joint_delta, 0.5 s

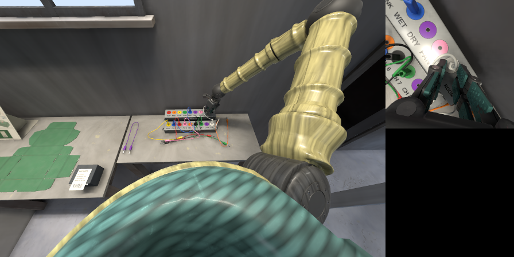R joints 130 55 5 112 -98 -24 39, 643 -489 108, 26 5 -96, 19 -98 0, 23. Torso joints 816. Base. Head -30 54. Camera 113 -38 834, 50 -29 -81, -51 -86 0

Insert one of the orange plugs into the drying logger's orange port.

R579517447543503482488500 T501 B500500500 E501499
